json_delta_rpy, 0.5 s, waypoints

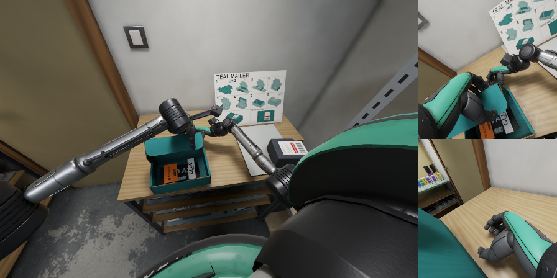R 539 -187 869, -10 74 -67, 99 14 0, 45, tips 15 17 124, 21 77 125, 4 77 125, -12 77 122, -28 79 110. L 434 -164 1016, -6 -12 -99, -96 27 2, 49, tips 14 -12 125, 21 -76 126, 4 -77 125, -13 -78 122, -27 -75 109. Base. Head -29 46. Camera 83 -39 1417, 59 -33 -73, -48 -88 1

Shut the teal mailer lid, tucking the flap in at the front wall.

{"right": {"position": {"x": 0.0, "y": 0.2, "z": 0.0}, "thumb": {"thumb_x": -0.1, "thumb_y": 0.0, "thumb_z": 0.0}, "index": {"index_x": 0.0, "index_y": -0.2, "index_z": 0.0}, "middle": {"middle_x": 0.0, "middle_y": 0.2, "middle_z": 0.0}, "ring": {"ring_x": 0.0, "ring_y": 0.2, "ring_z": 0.0}, "little": {"little_x": 0.0, "little_y": 0.2, "little_z": 0.0}}, "left": {"position": {"x": 0.4, "y": 1.3, "z": -0.9}, "rotation": {"roll": 0.0, "pitch": 1.6, "yaw": 0.1}, "grip": 0.35, "thumb": {"thumb_x": 1.0, "thumb_y": -26.0, "thumb_z": -5.0}, "index": {"index_x": -0.8, "index_y": 11.1, "index_z": -2.0}, "middle": {"middle_x": 0.0, "middle_y": 8.1, "middle_z": -2.0}, "ring": {"ring_x": 0.0, "ring_y": 2.3, "ring_z": -0.2}, "little": {"little_x": 0.0, "little_y": 1.0, "little_z": 0.0}}, "base": {"forward": -0.1, "left": 0.1, "turn_left": 0.0}}
